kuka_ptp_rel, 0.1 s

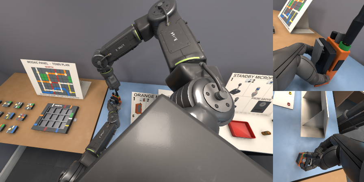R joints 104 42 -126 105 -72 70 55, 444 -207 249, 37 -1 -93, -93 2 -37, 3, tips 13 29 104, 19 42 104, 6 49 106, -9 36 47, -18 35 43. L joints 25 -3 -78 58 -49 -36 159, 458 -184 47, 28 -78 -56, -94 -34 0, 51, tips 14 -8 104, 21 -72 105, 7 -72 105, -9 -36 47, -18 -35 42. Torso joints 881. Base. Head -45 57. Camera 101 -51 738, 38 -39 -84, -71 -70 0

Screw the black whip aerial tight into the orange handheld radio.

R: PTP_REL {A1 0.20, A2 0.99, A3 -0.10, A4 0.18, A5 0.47, A6 -2.74, A7 11.04}
R: GRIP(0.0)
L: GRIP(36.7)
